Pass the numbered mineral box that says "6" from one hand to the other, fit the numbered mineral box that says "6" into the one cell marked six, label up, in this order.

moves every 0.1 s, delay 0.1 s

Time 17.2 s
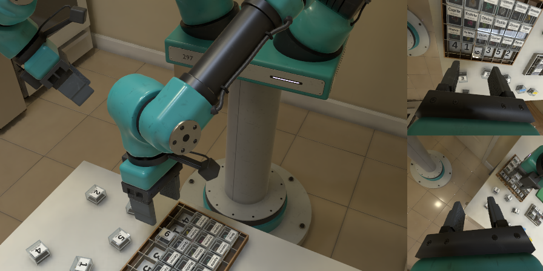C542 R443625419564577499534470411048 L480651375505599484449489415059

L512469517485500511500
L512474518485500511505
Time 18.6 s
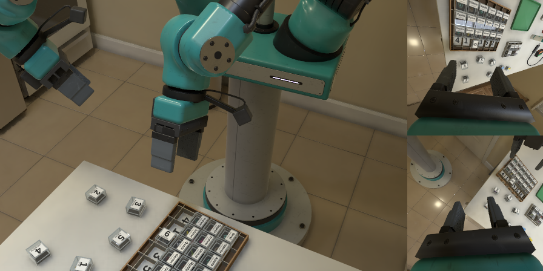C542 R443625419564577499534470411048 L486636384486590458454457422070

hold
hold
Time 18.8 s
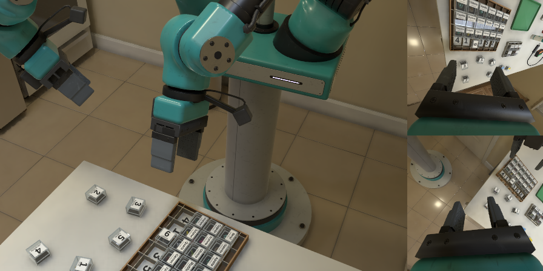C542 R443625419564577499534470411048 L486636384486590458454457422070

done
